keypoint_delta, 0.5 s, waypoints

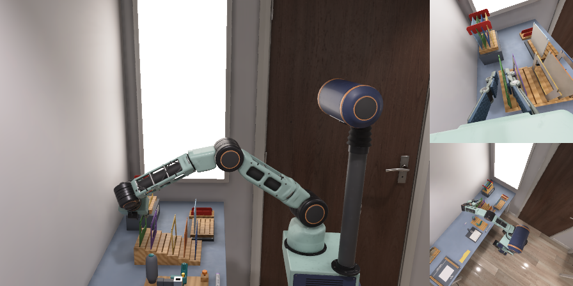R -279 669 1383, 1 62 79, 100 0 -1, 20. Base. Camera 850, 0 27 96, 100 -1 0

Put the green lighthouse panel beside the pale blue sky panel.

R500501500519501500479501500 B500500500
